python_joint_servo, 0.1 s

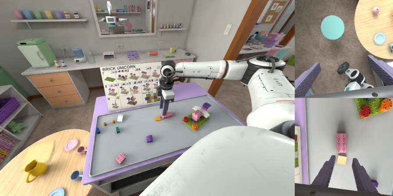R joints 95 73 -102 109 -91 84 -27, 410 -373 89, -1 0 -100, -89 46 1, 46. L joints -51 69 73 121 -91 114 -111, 255 500 179, 0 0 -100, 84 -55 0, 128. Torso joints 333. Base. Head -37 40. Camera 138 -51 531, 61 -46 -65, -60 -80 0
right.servo_j([1.665, 1.274, -1.778, 1.905, -1.581, 1.459, -0.467])
right.gripper.move(0.046)
left.servo_j([-0.886, 1.211, 1.281, 2.109, -1.584, 1.993, -1.940])
left.gripper.move(0.128)
torso.move(0.333)
base.move(0.000, 0.000, 0.000)
head.move(-0.648, 0.701)

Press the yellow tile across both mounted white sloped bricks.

right.servo_j([1.615, 1.208, -1.790, 1.876, -1.606, 1.395, -0.388])
left.servo_j([-0.886, 1.209, 1.282, 2.110, -1.584, 1.993, -1.941])
head.move(-0.646, 0.702)
